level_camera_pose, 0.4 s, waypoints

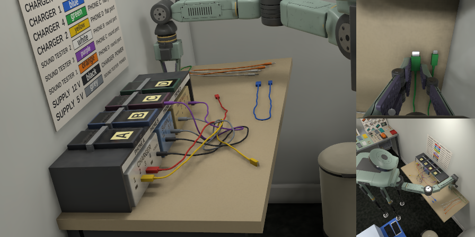R -107 529 1603, -5 100 2, -97 -5 23, 16. Base. Camera 1360, -6 38 92, 99 17 0
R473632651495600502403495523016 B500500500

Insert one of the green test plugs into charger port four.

R481621646496600501406496533000
